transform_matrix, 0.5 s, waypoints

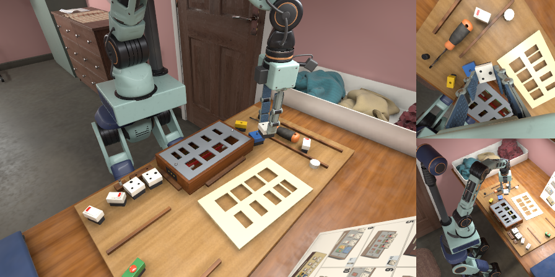R 450 229 909, 1 0 -100, 93 -36 1, 39. Base. Camera 802 -225 1278, -65 45 -61, 58 82 -1
matrix: 0.359 0.933 0.011 0.450 0.933 -0.359 0.005 0.229 0.008 0.008 -1.000 0.909; gripper: 0.039
base: 0.000 0.000 0.000

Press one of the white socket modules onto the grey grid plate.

matrix: -0.109 0.994 -0.001 0.392 0.994 0.109 -0.004 0.151 -0.004 -0.001 -1.000 0.898; gripper: 0.030
